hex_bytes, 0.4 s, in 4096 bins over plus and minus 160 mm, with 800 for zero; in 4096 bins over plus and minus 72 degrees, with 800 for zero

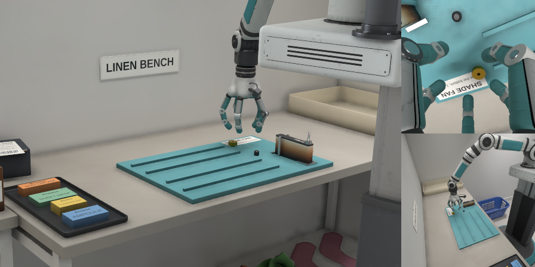R 144 509 1939, 1 100 -1, -79 1 61, 75, tips 0 -52 147, 40 -13 147, 24 34 147, -25 35 147, -41 -13 147. Camera 596, 1 27 96, 100 -3 0

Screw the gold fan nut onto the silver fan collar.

80F94D89D7FA80380FB5F8008A98017A18218027C07B180283F7B180285E822802
